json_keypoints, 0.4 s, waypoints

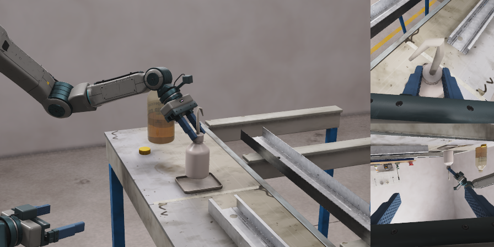R 710 -143 1110, 26 95 -17, -96 26 0, 110. L 749 476 1103, 69 -12 -71, -17 -98 0, 32. Camera 1484 -1106 1771, -41 84 -34, 90 44 0
{"right": {"points": [678.4, -257.2, 1130.1, 772.1, -160.2, 1109.6, 647.0, -126.0, 1109.7]}, "left": {"points": [665.7, 490.7, 1187.9, 744.4, 450.2, 1102.8, 753.4, 501.7, 1102.7]}}

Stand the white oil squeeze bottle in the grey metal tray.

{"right": {"points": [678.4, -257.1, 1130.0, 772.1, -160.1, 1109.6, 647.0, -125.9, 1109.8]}, "left": {"points": [666.7, 491.9, 1161.5, 746.4, 456.1, 1076.4, 753.7, 498.3, 1076.3]}}
